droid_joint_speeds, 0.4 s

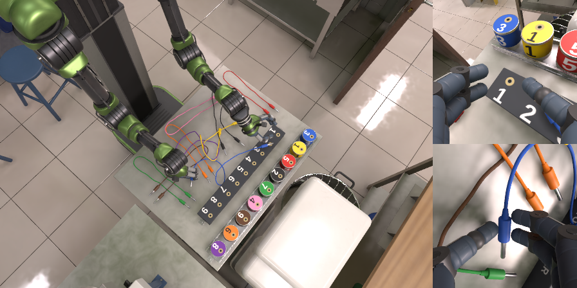R joints -1 11 94 -8 -114 -42, 567 -185 29, 37 31 -88, 67 57 48, 13, tips 0 -16 144, 12 15 146, -12 13 146. L joints -14 17 91 -9 -60 109, 711 179 137, 56 60 -58, 50 -80 -34, 36, tips 0 27 146, 12 -26 147, -12 -26 147. Torso joints 623. Base. Camera 855 -362 1369, -21 26 -94, 76 65 1

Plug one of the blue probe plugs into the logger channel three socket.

[0.10, -0.22, 0.50, 0.34, 0.04, 0.60, 0.72, 0.000, -0.022, 0.003, 0.000, 0.027, 0.001, 0.000, 0.024, 0.000, -0.22, 0.24, -0.66, -0.55, 0.23, 0.79, 0.71, 0.000, 0.000, 0.000, 0.000, 0.000, 0.000, 0.000, 0.000, 0.000, 0.000, 0.000, 0.000, 0.000]
